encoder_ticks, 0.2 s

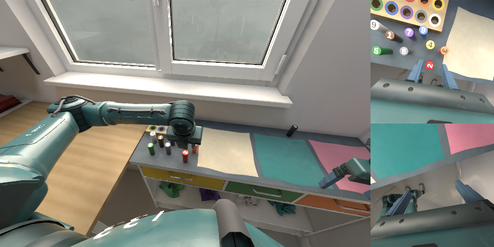R joints 31 72 -30 106 76 -96 25, 399 -413 878, 0 0 -100, 0 -100 0, 110. L joints 75 35 -83 120 59 -94 87, 431 103 894, 33 3 -94, 9 -100 0, 43. Torso joints 364. Base. Head 15 42. Camera 110 22 1299, 72 19 -67, 26 -97 0
2404,2865,1703,3256,2909,951,2329,110,2899,2449,1101,3408,2715,984,3035,43,364,0,0,2048,2219,2525

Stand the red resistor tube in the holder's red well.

2404,2865,1702,3256,2909,951,2329,110,2886,2452,1092,3403,2698,996,3033,43,364,0,0,2048,2219,2525
